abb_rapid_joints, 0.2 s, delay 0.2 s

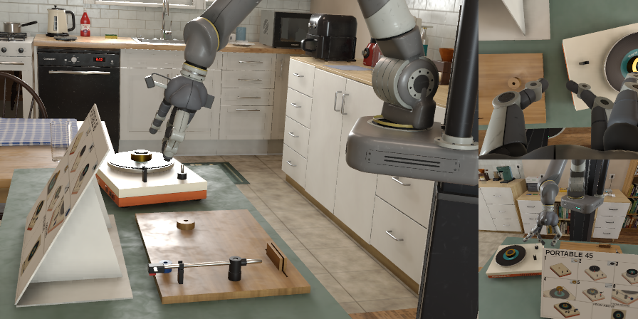R joints -36 23 -25 118 21 32 44, 580 145 156, 26 13 -96, 46 -89 0, 33, tips 0 -31 175, 30 122 159, 0 25 177, -30 122 159. Torso joints 759. Camera 40 1506 517, 25 -93 -25, -96 -27 6
MoveAbsJ [-35.8,22.8,-25.1,118.4,21.5,31.6,43.7], vmax, fine, tool0;
g_MoveTo 32.7;
Set_thumb [0.0,-30.7,175.4];
Set_index [30.3,122.4,159.1];
Set_middle [0.0,25.4,177.1];
Set_ring [-30.3,122.4,159.1];
Set_torso [759.2];

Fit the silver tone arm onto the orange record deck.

MoveAbsJ [-50.8,19.2,-28.0,124.3,17.6,27.1,59.4], vmax, fine, tool0;
g_MoveTo 35.4;
Set_thumb [0.0,-30.7,176.4];
Set_index [30.3,125.9,156.5];
Set_middle [0.0,28.4,178.1];
Set_ring [-30.3,125.8,156.5];
